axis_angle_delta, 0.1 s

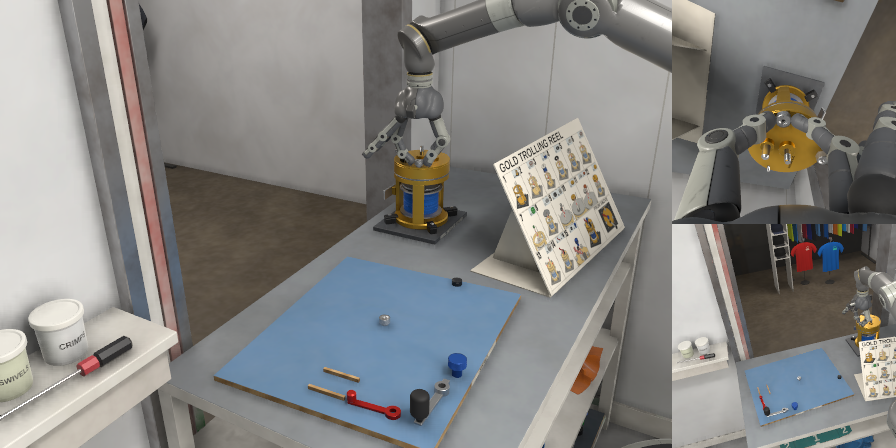R 787 -32 1006, 0 0 -100, 98 21 0, 20, tips 0 -23 175, 30 121 160, 0 20 177, -30 119 162. Base. Camera 98 1320 1522, 52 -75 -41, -83 -56 -4

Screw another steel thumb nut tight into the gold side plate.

position: 0.0 -0.1 0.0; rotation: 0.00 0.00 1.00 18.0; gripper: 2.9; thumb: 0.0 -0.3 0.1; index: 0.0 0.4 -0.3; middle: 0.0 0.6 0.2; ring: 0.0 0.5 -0.4
base: 0.0 0.0 0.0
